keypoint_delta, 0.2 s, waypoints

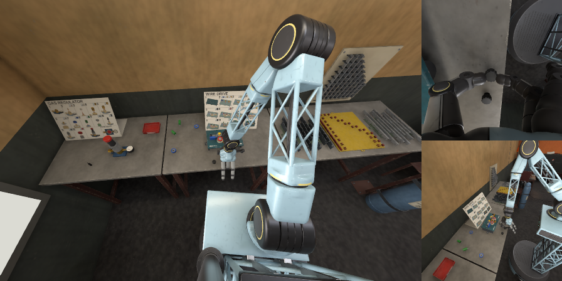R 104 892 429, 0 100 0, 4 0 -100, 18, tips 0 -23 159, 30 114 165, 0 18 160, -30 115 165. Base. Camera 1770, 0 83 56, 100 0 0

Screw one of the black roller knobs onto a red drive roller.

R498481509500499485500500515t500510495i500492505m500486493r500492505 B500500500
